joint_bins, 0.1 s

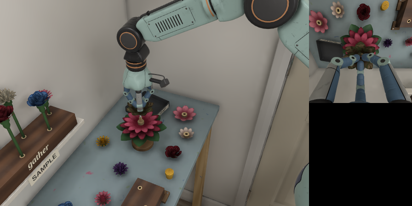R joints -28 40 72 -4 62 -55, 531 283 183, 1 0 -100, 10 100 0, 7, tips 0 -10 145, 11 6 146, -10 6 146. Torso joints 286. Base. Camera -55 692 790, 60 -48 -65, -65 -76 -3

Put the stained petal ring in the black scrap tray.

132 130 123 129 131 124 0 128 128 128 128 128 128 128 128 128 128 128 128 128
